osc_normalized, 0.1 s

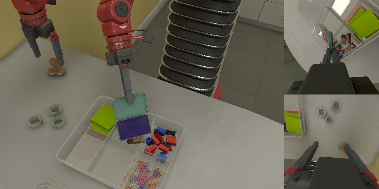R 648 -297 189, 0 0 -100, 0 -100 0, 80. L 671 -6 173, 44 39 -80, -56 -57 -59, 6. Camera 1077 226 736, -59 -28 -76, -43 90 1

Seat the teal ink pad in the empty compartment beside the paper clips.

[0.000, 0.000, 0.000, 0.000, 0.000, 0.000, -1.00, 0.054, 0.010, -0.006, 0.013, -0.002, -0.116, 1.00]
